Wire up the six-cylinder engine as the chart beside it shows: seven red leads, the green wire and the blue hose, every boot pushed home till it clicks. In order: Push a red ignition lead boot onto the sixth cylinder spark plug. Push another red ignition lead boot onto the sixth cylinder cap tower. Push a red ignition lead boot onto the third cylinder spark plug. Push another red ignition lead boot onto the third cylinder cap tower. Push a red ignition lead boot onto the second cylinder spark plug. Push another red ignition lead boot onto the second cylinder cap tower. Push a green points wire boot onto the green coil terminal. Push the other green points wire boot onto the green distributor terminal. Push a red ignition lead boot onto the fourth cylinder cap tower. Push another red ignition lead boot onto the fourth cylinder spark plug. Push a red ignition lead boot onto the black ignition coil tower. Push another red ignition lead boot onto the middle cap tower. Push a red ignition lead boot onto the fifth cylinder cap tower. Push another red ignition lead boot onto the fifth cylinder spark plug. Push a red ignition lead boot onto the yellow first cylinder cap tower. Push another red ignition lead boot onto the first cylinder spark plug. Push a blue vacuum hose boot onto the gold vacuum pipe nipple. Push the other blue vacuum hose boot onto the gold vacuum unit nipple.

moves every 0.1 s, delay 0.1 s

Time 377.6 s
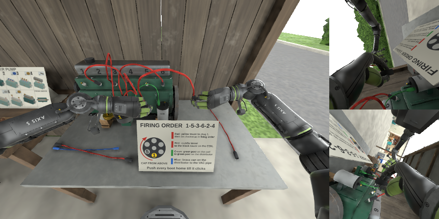C541 R537577353428532562435501424014t515532624i524560625m506561625r490543556l478542551e614579278 L480576341553543573416511554013t516468625i525441626m507440625r490457556l478458551e376562274 E500541

B505558501
B504553500
Lt505470487i495519491 B504548500
B503543500
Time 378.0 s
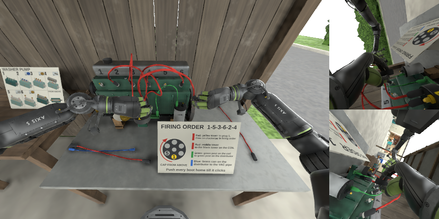C541 R537577353428533562435501424014t515532624i524560625m506561625r490543556l478542551e615579278 L480577341553542573416511554013t516468625i525441626m507440625r490457556l478458551e377562274 E500541

B503538500
B502532500
B502524501
Lt501471488m499509496 B502517501
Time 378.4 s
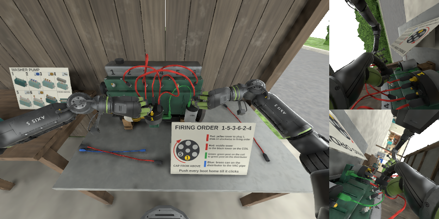C541 R537577353428533562435501424014t515532624i524560625m506561625r490543556l478542551e615579278 L480576341553542573417511554013t518468624i521439626m507441625r490457556l478458551e377562274 E500541

B501510500
hold
hold
hold
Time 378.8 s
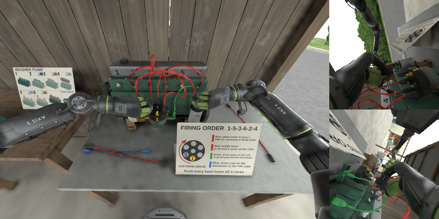C541 R537577353428533562435501424014t515532624i524560625m506561625r490543556l478542551e615579278 L480577341553543573417511554013t518468624i521439626m506441625r490457556l478458551e377562274 E500541

Lt500471488
hold
hold
Lt499471488
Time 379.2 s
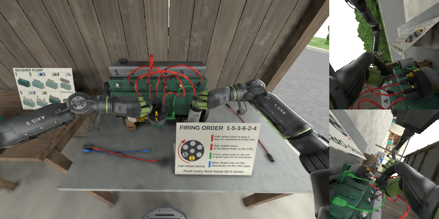C541 R537577353428532562435501424014t515532624i524560625m506561625r490543556l478542551e614579279 L480576341553543574416511554013t517468624i521439626m506441625r490457556l478458551e376562274 E500541

Rt505521492
hold
hold
hold
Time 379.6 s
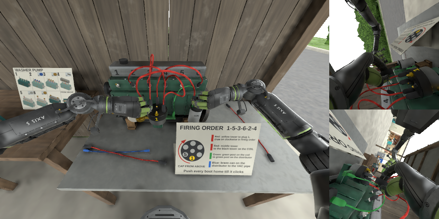C541 R537577353428532562435501424014t516532624i524561625m506561625r490543556l478542551e614579279 L480576341553543573416511554013t516468624i521440626m506441625r490457556l478458551e376562274 E500541

hold
Lt499472489i500520492
hold
hold
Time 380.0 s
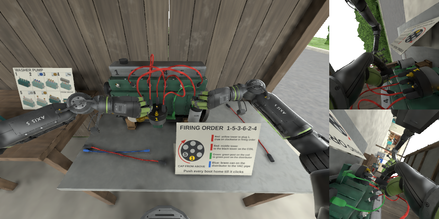C541 R537577353428532562435501424014t517532624i524561625m506561625r490543556l478542551e614579279 L480576341553543573416511554013t515468624i522440626m506440625r490457556l478458551e376562274 E500541

Rt502521493i498489496 Li496517493m499512495
Lt506471488i496515493m499513494
hold
Lt507478492i497512495m499510495
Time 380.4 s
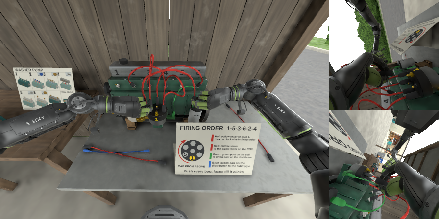C541 R537577353428532562435501424014t516532624i524561625m506561625r490543556l478542551e614579279 L480576341553543573416511554012t510468624i525443625m507439626r490457556l478458551e376562274 E500541

Lt506479493i496510496m499509496
Lt506479493
Li497512495
hold
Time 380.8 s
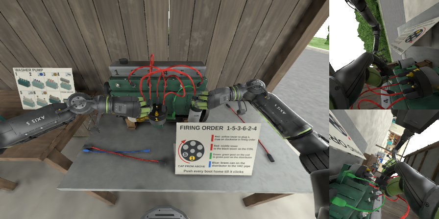C541 R537577353428532562435501424014t516532624i524560625m506561625r490543556l478542551e614579279 L480576341553543573416511554013t513469624i524442625m506439625r490457556l478458551e376562274 E500541

hold
Lt505477492i497514494
hold
Lt505476491m499509496
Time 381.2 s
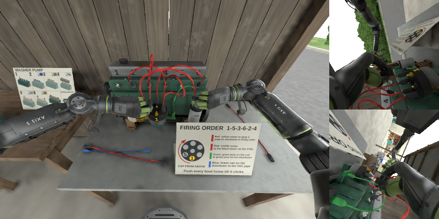C541 R537577353428532562435501424014t516532624i524560625m506561625r490543556l478542551e614579279 L480576341553543573416511554013t514468624i524442625m506439625r490457556l478458551e376562274 E500541

Li497515494
Lt505475491m500510496
Lm500510496
Lt505474491i496516494
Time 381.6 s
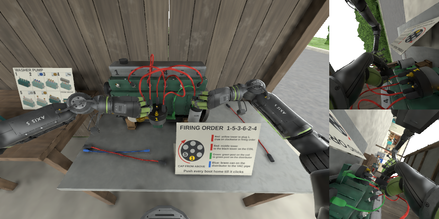C541 R537577353428532562435501424014t516532624i524560625m506561625r490543556l478542551e614579279 L480576341553543573416511554013t514468624i525442625m506440625r490457556l478458551e376562274 E500541

Lt505473490
Li496516493m499511495
hold
R500495500501500498500 L501496502498500502500t505472489i496518492
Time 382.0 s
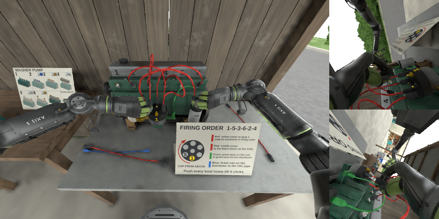C541 R537577353428532562435501424014t516532624i524560625m506561625r490543556l478542551e614579279 L480576341553543573416511554013t515468624i524441626m506440625r490457556l478458551e376562274 E500541

R501488501501500493500 L503490507495501504500
R507482507502500491500 L508484517494502506500t505471488
R516478515504500493500 L514480529496502507500m499512495
R523489523504500499500 L517488532500501507500
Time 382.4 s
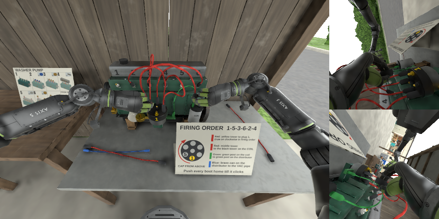C541 R538573355431537562436507424014t516532624i524560625m506561625r490543556l478542551e613575281 L481573345551549570417509555013t515468624i524441625m506440625r490457556l478458551e380558280 E500541

R527507528503500506500 L516502526504500504500
R526523527503500511500t502523492i498489496 L512514517508499501500
R521531523502501512500t502526490i498487495m499488494 L507519509510499500500
R514531518501502509500t503528489i497486495m499487494 L504518503510499499500
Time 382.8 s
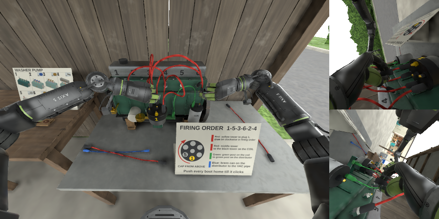C541 R549575365428529563435507424014t516532624i524560625m506561625r490543556l478542551e609575285 L488573356549550572417502555013t515468624i524441625m505440625r490457556l478458551e388557290 E500541

R508528514501501504500t503529488i497485495m499486494 L502515500510499498500
R504523510t503526489i497487495m499488494 L500511499507499498500
R500516507t503522492i498489496m499490495 L500506499504499499500
R498510503500501500500 L500502499
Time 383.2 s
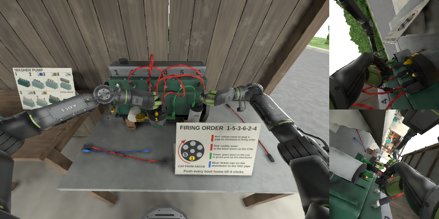C541 R554587372427522564435503424014t515532624i523560625m506561625r490543556l478542551e604580288 L489580358548539578416496554013t515468624i524441625m505440625r490457556l478458551e388562289 E500541

R499503501
hold
hold
hold
